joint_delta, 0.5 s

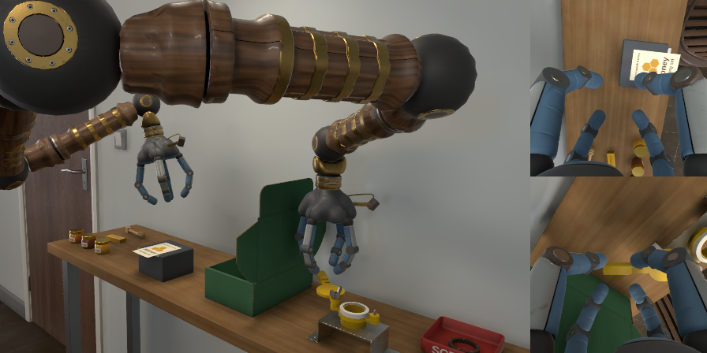R joints 16 91 -106 89 92 -74 -122, 682 41 971, -1 -1 -100, -97 -25 1, 54, tips 0 -37 179, 37 0 179, 0 37 179, -37 0 179. L joints -82 -59 107 122 80 -107 84, 480 522 1065, 15 -23 -96, -42 -90 15, 69, tips 0 44 179, 44 0 178, 0 -44 178, -44 0 179. Torso joints 396. Base. Camera 26 -686 1317, 55 82 -15, 84 -55 3

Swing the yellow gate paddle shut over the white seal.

R498475488491474517504489t500506500i494500500m500494500r507500500 L501502499499498500498501t500499500i500500500r499500500 T502 B500500500
